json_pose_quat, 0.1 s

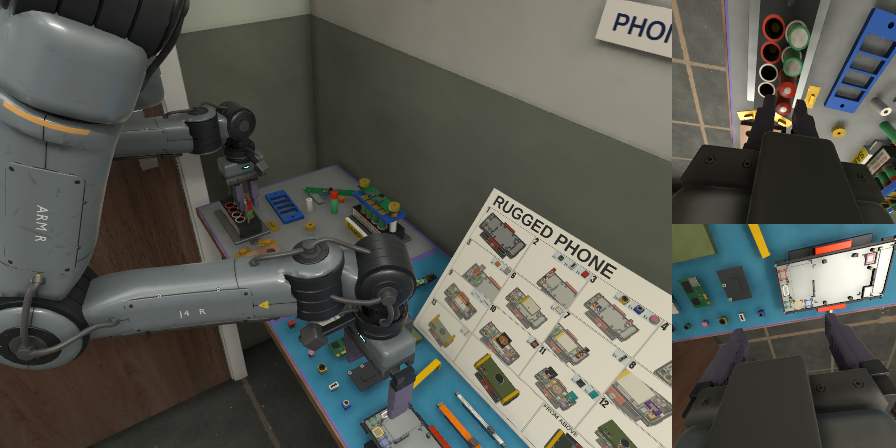R 240 -330 926, 0 0 -100, 0 -100 0, 94. L 275 250 882, 0 0 -100, 100 0 0, 24. Base. Camera -1 -640 1497, 40 69 -60, 86 -51 -2
{"right": {"position": [0.240, -0.330, 0.926], "rotation": [0.000, -1.000, 0.000, 0.000], "gripper": 0.094}, "left": {"position": [0.275, 0.250, 0.882], "rotation": [0.000, 0.708, 0.707, -0.001], "gripper": 0.024}, "base": [0.000, 0.000, 0.000]}

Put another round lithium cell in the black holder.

{"right": {"position": [0.240, -0.330, 0.925]}, "left": {"position": [0.275, 0.250, 0.885], "rotation": [0.001, 0.707, 0.707, -0.001]}}
